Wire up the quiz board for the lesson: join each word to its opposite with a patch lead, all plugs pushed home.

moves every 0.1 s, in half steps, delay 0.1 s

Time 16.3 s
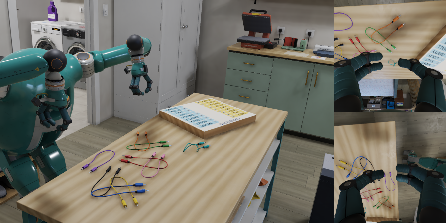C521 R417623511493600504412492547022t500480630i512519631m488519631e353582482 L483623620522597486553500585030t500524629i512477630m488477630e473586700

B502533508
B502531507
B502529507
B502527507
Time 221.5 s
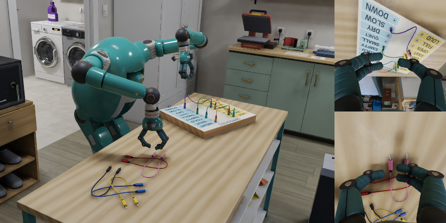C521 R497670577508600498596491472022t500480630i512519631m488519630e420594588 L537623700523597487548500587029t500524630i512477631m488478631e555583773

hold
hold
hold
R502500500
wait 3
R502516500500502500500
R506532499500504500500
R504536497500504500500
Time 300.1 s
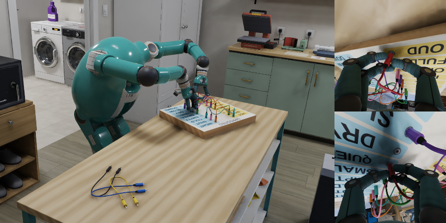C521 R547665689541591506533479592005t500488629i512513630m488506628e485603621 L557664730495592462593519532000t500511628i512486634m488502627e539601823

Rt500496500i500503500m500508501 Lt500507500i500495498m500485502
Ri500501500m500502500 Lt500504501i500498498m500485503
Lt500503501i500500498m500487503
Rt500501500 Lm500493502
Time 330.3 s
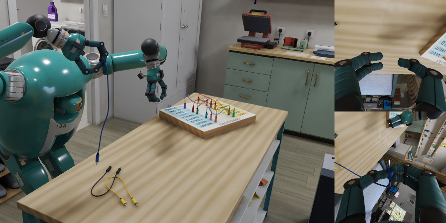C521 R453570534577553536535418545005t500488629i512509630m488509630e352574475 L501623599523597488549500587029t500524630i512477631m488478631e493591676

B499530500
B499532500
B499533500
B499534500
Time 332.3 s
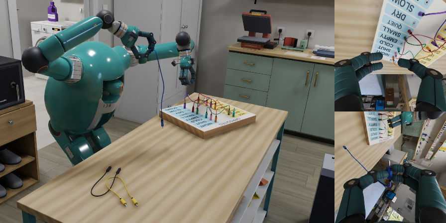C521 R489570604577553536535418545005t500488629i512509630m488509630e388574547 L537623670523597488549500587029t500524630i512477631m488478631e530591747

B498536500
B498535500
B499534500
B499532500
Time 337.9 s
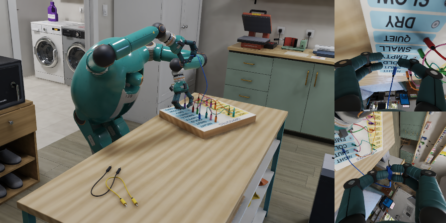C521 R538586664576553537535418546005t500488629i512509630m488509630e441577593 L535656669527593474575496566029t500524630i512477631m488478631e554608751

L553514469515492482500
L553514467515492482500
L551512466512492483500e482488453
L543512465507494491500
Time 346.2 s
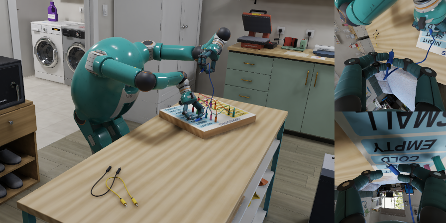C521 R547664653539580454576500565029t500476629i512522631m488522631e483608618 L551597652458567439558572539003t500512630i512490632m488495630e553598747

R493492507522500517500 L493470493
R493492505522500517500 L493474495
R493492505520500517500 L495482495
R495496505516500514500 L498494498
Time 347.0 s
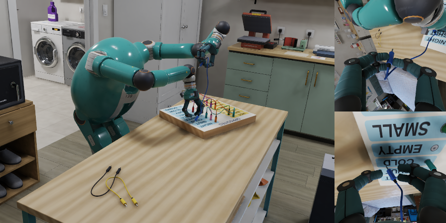C521 R545662656520595476576500565029t500476629i512522631m488522631e481606615 L549590650458567439558572539003t500512630i512490632m488495630e552593744

hold
hold
hold
R504502497495502507500
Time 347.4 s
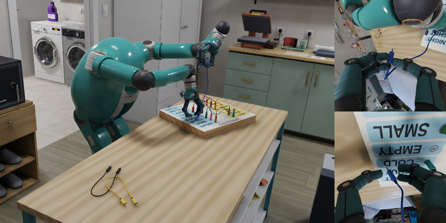C521 R545662656519596478576500565029t500476629i512522631m488522631e481606615 L549590650458567439558572539003t500512630i512490632m488495630e552593744

R509502491490506513500
R513504490487508519500
R516504488485508522500
R516504488485508522500
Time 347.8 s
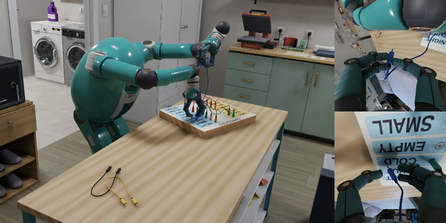C521 R546662655512596473577508563029t500476629i512522631m488522631e485606620 L549590650458567439558572539003t500512630i512490632m488495630e552593744

R513502490485506520500
R511504491488504515500e523490541
R509502493490504511500e516486532
hold
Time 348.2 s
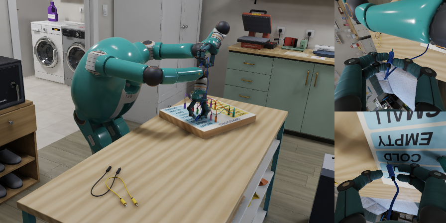C521 R549663652494592462577528557029t500476629i512522631m488522631e491604631 L549590650458567439558572539003t500512630i512490632m488495630e552593744

hold
hold
hold
hold
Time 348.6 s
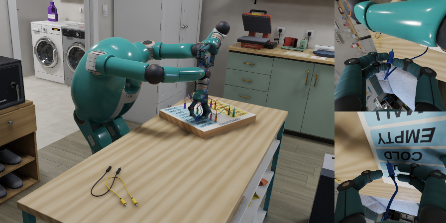C521 R549663651492591460577531555029t500476629i512522631m488522631e492603633 L549590650458567439558572539003t500512630i512490632m488495630e552593744

R500502502t500507500i500495500m500495500
R502502502
Ri500495500m500495500
Rt500503500i500495500m500495500
Ri500495500m500495500
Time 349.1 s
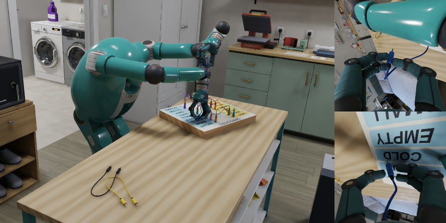C521 R549663652492591460577531555020t500482629i512519631m488518631e492603633 L549590650458567439558572539003t500512630i512490632m488495630e552593744

Rt500502500i500495500m500495500 Lt500497499m500499501
Rt500503500i500495500m500495500
Rt500503500i500495500m500495500
Rt500504500i500495500m500495500
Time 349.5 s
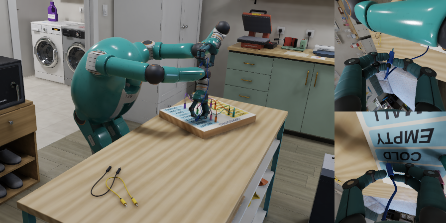C521 R549663652492591460577531555011t500485630i512513631m488513631e492603633 L549590650458567439558572539004t500513630i512490631m488494630e552593744

Rt500504500i500495500m500495500
Rt500499500i500500499m500495500
Rt500501498i500498498m500499499
Rt500503497i500496497m500499498
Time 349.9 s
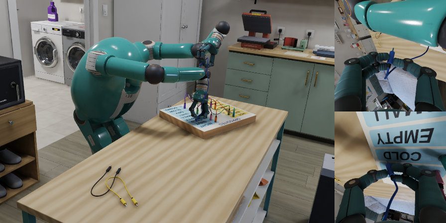C521 R549663652492591460577531555005t500487630i512510632m488507631e492603633 L549590650458567439558572539004t500513630i512490631m488494631e552593744

Rt500506496i500495497m500498497
hold
Rt500507497i500493498m500497499
Ri500493497
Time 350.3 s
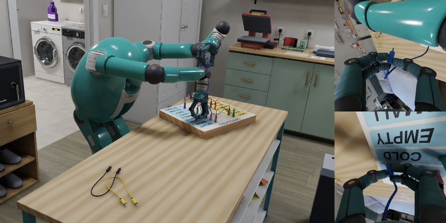C521 R549663652492591460577531555004t500487629i512510631m488505629e492603633 L549590650458567439558572539004t500513630i512490631m488494631e552593744

R498498502t500505497m500499500 L502500500i500508495m500501499
R494488501t500504498i500494497e499482496 L516504500500500498500
R486474502m500501501e493464489 L532510502501502494500
R462466511503496496500e482458467 L553518511499504490500
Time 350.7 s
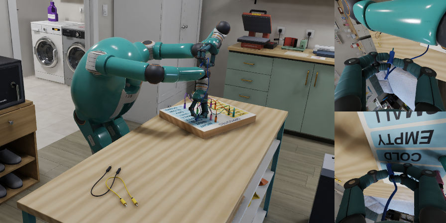C521 R549662652492591460577531555003t500488629i512511631m488504629e492602633 L550591650458567439558572539004t500513630i512490631m488494630e552593744

R437466520507492493500m500501500e469452447 L570526523498504484500
R417470531511488489500i500493496m500500499e460460438 L575542544499506480500
R412472543514486488500t500505497m500499499e457470442 L568554563497510475500
R418470556514484484500i500492496 L565566573498510471500
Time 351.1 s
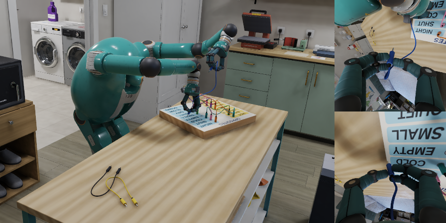C521 R539656655497593462576526559003t500488629i512511631m488505629e486592623 L562595653462570439565567536004t500513630i512490631m488494630e553593746

R431464566515482482500 L557566570498510469500
R452456576517480480500t500506497i500491496m500498500 L554572568500512468500
R475450581517480480500 L552576567502514468500
R505452581515480480500 L548580565502514470500t500494497i500506498m500502499e503532567
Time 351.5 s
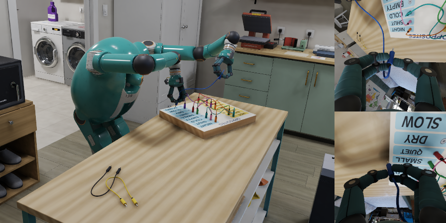C521 R522648670517595475568507573003t500488629i512511632m488504629e480588616 L577612670475577441583548529004t500513630i512490631m488494630e556601761

R532460579513478479500 L546584563502512472500e499534566
R558482568511480479500 L543588558501510476500e496538560
R571506558509482479500t500507496i500490494 L538590551501510478500e493540554
R564540537509484481500e518548515 L531594540502508482500e492540543
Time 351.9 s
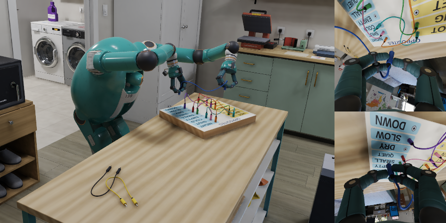C521 R526640685532594487558492581002t500488630i512510632m488503629e484586622 L586627682486581444592531522003t500512630i512490632m488495630e556609775

R548562520506488483500 L524586531502506488500e492534531
R529568508504492488500 L514576520501502494500
R514556504503494492500 L507560511
R504542501503496496500 L503542504500500500500
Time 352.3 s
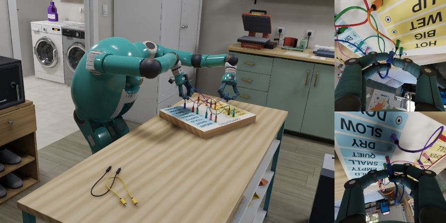C521 R539650693546589496547480586002t500488630i512510632m488503629e487595624 L593648691493583445596520517003t500512630i512490632m488495630e554617782

R502524498 L502524502
R500512498500500498500
hold
hold
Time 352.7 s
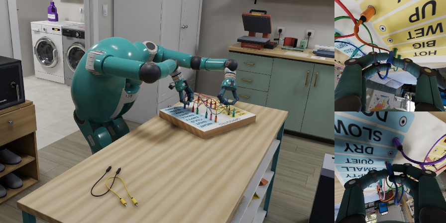C521 R540656693547588498545478587002t500488630i512510632m488503629e487600624 L593655692493583445597520517003t500512630i512490632m488495630e554620783

L500500500
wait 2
R498508500501498506500 L502510500502500500500
R498518498503498510500 L502520502504500501500
R502520500505500511500 L498520502504500501500
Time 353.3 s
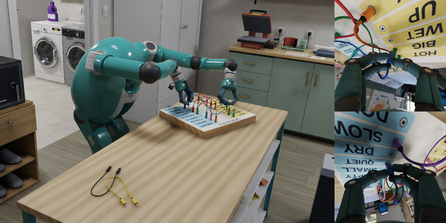C521 R539657693546589498545479587002t500488630i512510632m488503629e487600623 L593655692493583445597520517003t500512630i512490632m488495630e554620783

R503516506503500508500 L492514501
R506508515 L484508498502502500500
R508502517500500502500 L482502498
R505500511 L488498498500500500500
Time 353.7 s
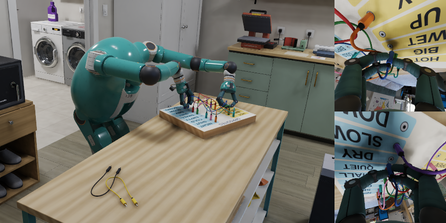C521 R540661694541591500546480587002t500488630i512510632m488503629e488602625 L592659692492584447596520518003t500512630i512490632m488495630e553622783

R501500504
hold
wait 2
R500502500500500498500 L498504500
R500504500 L498506500
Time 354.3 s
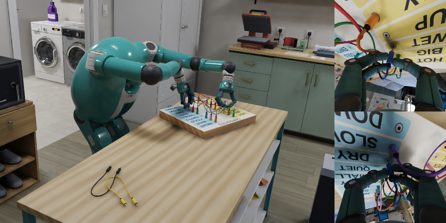C521 R541661696540591500546480587002t500488630i512510632m488503629e489602626 L590659692492585447596520517003t500512630i512490632m488495630e553622784

R500508500500500498500 L500508500500500498500
R500508500 L500508500
hold
hold
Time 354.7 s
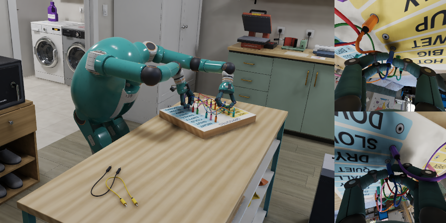C521 R541662696542591500546479586002t500488630i512510632m488503629e489603626 L590660692493585447597519517003t500512630i512490632m488495630e553622784

hold
Rt500506497i500489493
hold
hold
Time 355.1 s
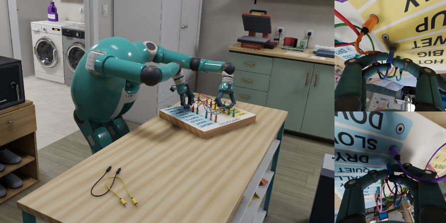C521 R541662696542591500546479586002t500488630i512510632m488503629e489603626 L590660692493585447597519517003t500512630i512490632m488495630e553622784

Rt500511493i500485490m500496498 Lt500491494i500511494m500505497
R500502500t500518487i500480485m500491494 Lt500486490i500515491m500509494
R500504500t500520485i500478484m500489493 L500504500t500484489i500517490m500510494
R502506500t500518488i500479485m500494497 L500508498
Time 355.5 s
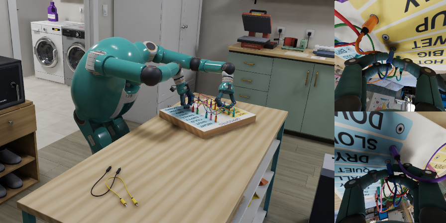C521 R541662696542591500546479586000t500488630i512511632m488501628e489604626 L590660692493585447597519517001t500511630i512489632m488498628e553622784

R502508500t500516489i500482490m500496497 L500508498t500484489
R500510500t500517488i500481490m500495497 L500510500i500519489
R500514500t500519486i500479488m500493495 L500512500t500482487i500520488m500506497
R502514500t500520485i500477485m500492494 L500512498t500480485i500522486m500508495
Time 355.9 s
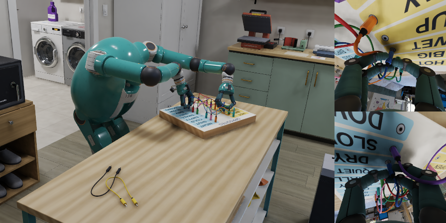C521 R541663696542591500546479586000t500490629i512512633m488498627e489604626 L590661692493585447597519517000t500511630i512489633m488501626e553623784

Rt500520485i500475484m500491494 L500512498t500479483i500524484m500509494
Lt500479483m500509494
L498508500
hold
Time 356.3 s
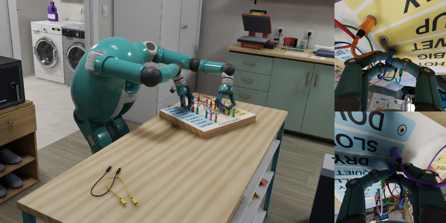C521 R541664696542591500546479586000t500491629i512513634m488497626e489605626 L590662691493585447597519517000t500510630i512488633m488503626e553623783

hold
hold
hold
hold
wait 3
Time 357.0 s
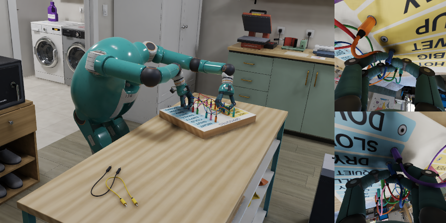C521 R541664696542591500546479586000t500491629i512513634m488497626e489605626 L590662691493585447597518517000t500510630i512488633m488503626e553623784

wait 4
Rt500518487i500477485m500494495 Lt500481485i500523486m500506496
Rt500508494i500487491m500504500 Lt500491492i500512491m500496500
Rt500496500i500499496m500516503 Lt500503498i500500496m500484504
Rt500491502i500504497m500519504 Lt500508499i500495497m500480504
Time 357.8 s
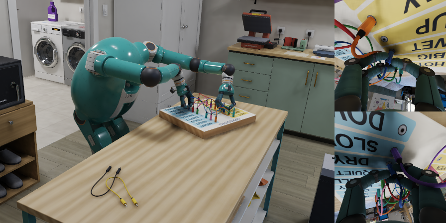C521 R541664696542591500546479586000t500491628i512513633m488498626e489605626 L590662691493585447597518517000t500510630i512488633m488502626e553623784

Rt500490502i500504497m500519504 Lt500509501i500494498m500482505
Ri500505499m500514503 Lm500486503
Rt500498500m500505501 Lt500502501i500497500m500495501
Ri500501500m500500501 Li500500501m500499500
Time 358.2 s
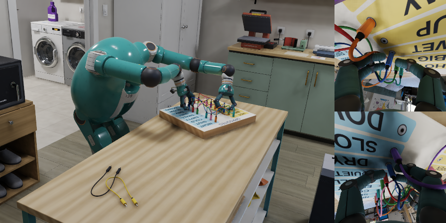C521 R541665696542591500546479586018t500482630i512516630m488517631e489605626 L590663691493585447597519517018t500518629i512484630m488484631e553624784

Rm500498500 Lm500502500
hold
R500500500499500504500 L500500500504500501500
R500496500498498512500 L500496500510500499500
R498490500499498520500 L502494498519502496500
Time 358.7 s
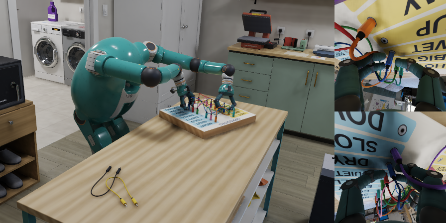C521 R541665696540592500546480587018t500482630i512517630m488517631e489605627 L590663691493586449597519518018t500518630i512483631m488483631e553623783

R498488500499498526500 L502494500525502495500
R498486500500496530500 L500490500531502494500
R498486500500496530500 L502488502535502495500
R498486500500498528500 L502488500537504495500
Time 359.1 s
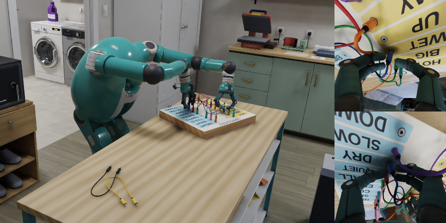C521 R540663696523597500547489588018t500482630i512517630m488517631e491603630 L590662692495593464597513519018t500518630i512484631m488483631e555619776

R498488502501498526500 L502490500535504495500
R498492502499498520500 L500490500529502494500
R498494500500498516500 L500492500525502495500
R500496500501498510500 L500494500521502497500
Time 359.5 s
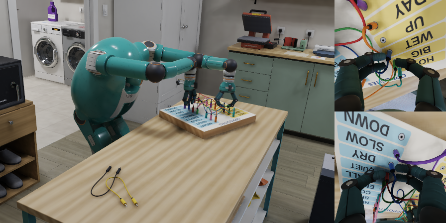C521 R539660696503600500546498589018t500482630i512517630m488517631e493601635 L591659693499600490598503519018t500518630i512484631m488483631e556612764

L500496500514500498500
R500500500 L500498500508500499500
L502498500504500499500
L500500500
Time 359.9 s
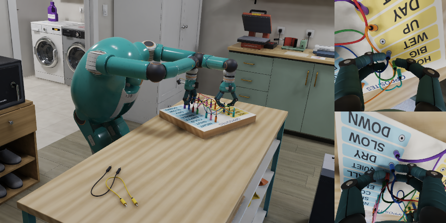C521 R539659696500600500546500589018t500482630i512517630m488517631e493601636 L591658693500600500598500519018t500518630i512484631m488483631e555610758

hold
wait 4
R500502498
hold
hold
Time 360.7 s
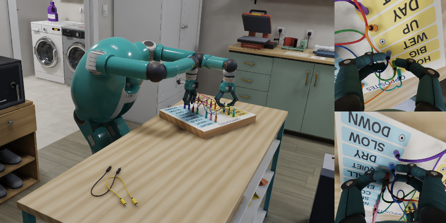C521 R539659696500600500546500589018t500482630i512517630m488517631e493601636 L591658693500600500598500519018t500518630i512484631m488483631e555610758

hold
Rt500505500i500496501m500494500 Lt500495500i500506500m500506500
R500502500 L500502500
Ri500495501
R502504500t500503500i500495500m500494500 L498504500t500496500i500506500m500506500
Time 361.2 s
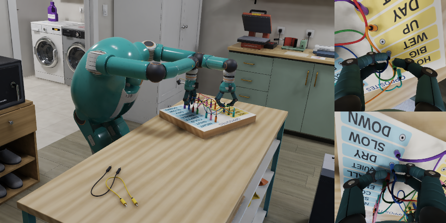C521 R539660696500600500546500589010t500486630i512514631m488513631e493602636 L591659693500600500598500519009t500514630i512488631m488488631e555610758

R502504500t500503500i500494500m500494500 L498504500t500497500i500506500m500506500
R500504500t500503500i500494500m500494500 L500504500t500496500
R500506500t500504499i500494499m500495499 L502506500t500496499i500506499m500506499
R500510500t500504499i500495499 L500510500t500496499i500506499m500506499
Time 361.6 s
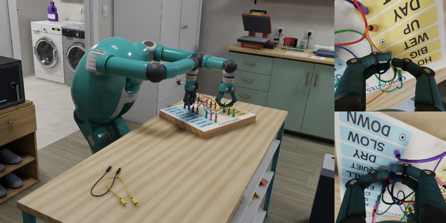C521 R539660696500600500546500589002t500489630i512509631m488507631e493602636 L591659693500600500598500519001t500511630i512493631m488493631e555610758

R500512500t500504500 L500514500t500496500i500506500m500506500
R498512500t500499500i500500501 L500518498t500500499i500501500m500501500
R498512498t500501499i500499500m500499500 L502526500t500497498i500501499m500501499
Rm500498500e502498502 L502532500t500496498i500501500m500501499
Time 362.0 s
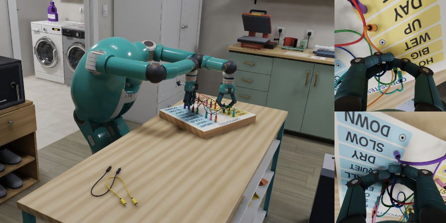C521 R539662696501600501546499589000t500492629i512504629m488503629e493603636 L591661693501600500598499519000t500508629i512500629m488499630e555611758

Rt500503498i500499500 L502532498
Rt500502499 L501530496
R503510496
R504512497 L500532498
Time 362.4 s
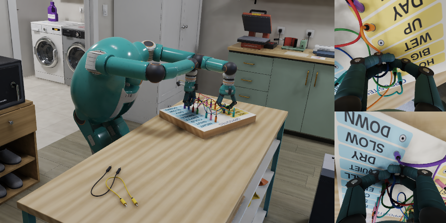C521 R539662696501600500546499589000t500492629i512503629m488502628e493603636 L591662693501600500598499519000t500508629i512500627m488500628e555612758

R504514497 L498532502
R503514496 L493534505
R503516496
R503516496 L496532503
